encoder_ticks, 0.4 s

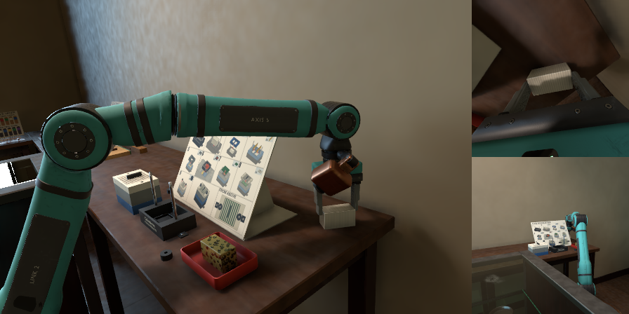R joints 20 22 77 0 81 98, 824 -282 47, 0 0 -100, 88 -47 0, 80. Camera 250 -765 407, 50 82 -27, 84 -54 -10
2278,2294,2927,2048,2969,3163,80

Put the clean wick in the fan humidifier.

2279,2294,2914,2049,2982,3163,77
